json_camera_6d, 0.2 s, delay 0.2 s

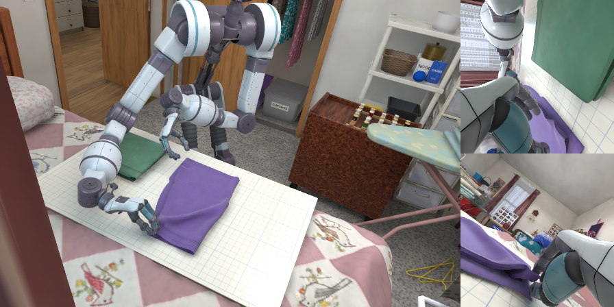R -278 265 1189, 54 81 22, 77 -37 -52, 10, tips 21 43 153, 30 73 155, 6 73 154. L -224 -8 1527, 56 82 15, 53 -49 70, 56, tips 21 -20 153, 30 -96 155, 6 -96 154. Base. Camera 978, 14 -81 -57
{"right": {"position": [-0.278, 0.265, 1.189], "rotation": [0.340, -0.444, 0.829, 0.771, -0.374, -0.516], "gripper": 0.010, "thumb": [0.021, 0.043, 0.153], "index": [0.030, 0.073, 0.155], "middle": [0.006, 0.073, 0.154]}, "left": {"position": [-0.224, -0.008, 1.527], "rotation": [-0.639, 0.313, 0.702, 0.527, -0.487, 0.697], "gripper": 0.056, "thumb": [0.021, -0.020, 0.153], "index": [0.030, -0.096, 0.155], "middle": [0.006, -0.096, 0.154]}, "base": [0.000, 0.000, 0.000]}

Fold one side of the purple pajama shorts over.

{"right": {"position": [-0.278, 0.266, 1.191], "rotation": [0.340, -0.444, 0.829, 0.771, -0.373, -0.516], "gripper": 0.022, "thumb": [0.022, 0.035, 0.153], "index": [0.030, 0.079, 0.155], "middle": [0.006, 0.080, 0.154]}, "left": {"position": [-0.224, -0.008, 1.527], "rotation": [-0.639, 0.313, 0.702, 0.527, -0.487, 0.697], "gripper": 0.056, "thumb": [0.021, -0.020, 0.153], "index": [0.030, -0.096, 0.154], "middle": [0.006, -0.096, 0.154]}, "base": [0.000, 0.000, 0.000]}
